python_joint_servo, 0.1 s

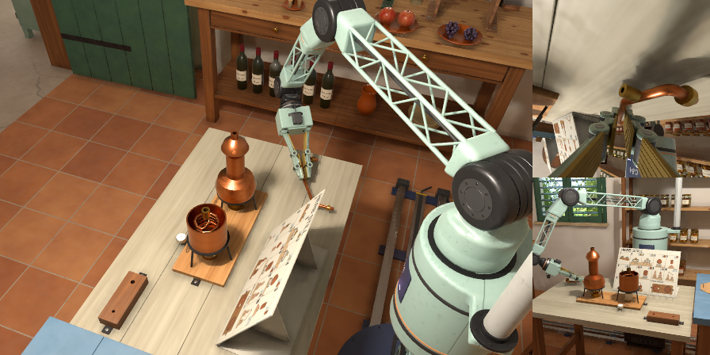R joints 45 79 72 12 88 6, 520 -399 48, -45 74 -50, -85 -52 -1, 11. Torso joints 220. Camera 281 789 1195, 22 -68 -70, -94 -33 3
arm.servo_j([0.792, 1.376, 1.264, 0.203, 1.532, 0.104])
arm.gripper.move(0.011)
torso.move(0.220)

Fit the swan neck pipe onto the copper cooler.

arm.servo_j([0.782, 1.320, 1.318, 0.274, 1.519, -0.046])
arm.gripper.move(0.000)
